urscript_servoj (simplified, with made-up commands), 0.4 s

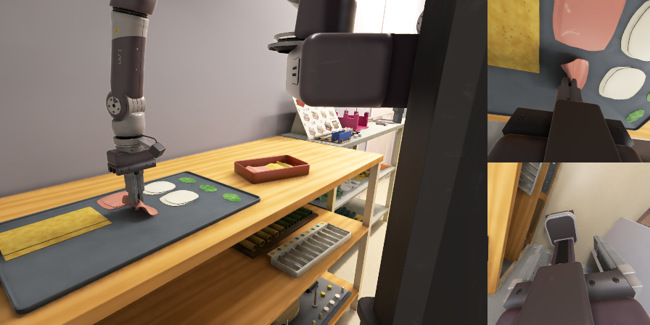R joints -11 16 32 122 0 10 11, 321 -137 1098, 0 0 -100, 0 -100 0, 94. L joints 69 67 17 85 1 11 -19, 200 559 908, 0 -1 -100, 78 -62 1, 4. Torso joints 925. Base. Camera -437 267 1195, 96 5 -29, 5 -100 2
right: servoj([-0.1853, 0.2748, 0.5574, 2.1341, 0.0012, 0.1764, 0.1838])
right: rq_move(0)
left: servoj([1.2120, 1.1710, 0.2900, 1.4898, 0.0220, 0.1924, -0.3369])
left: rq_move(244)
set_torso([0.925])
set_base([0.000, 0.000, 0.0000])

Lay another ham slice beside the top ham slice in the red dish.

right: servoj([-0.1865, 0.2751, 0.5573, 2.1337, 0.0016, 0.1767, 0.1848])
left: servoj([1.0096, 0.9827, 0.3395, 1.6806, 0.0340, 0.1396, -0.2031])
left: rq_move(255)
set_base([0.000, 0.000, -0.0001])
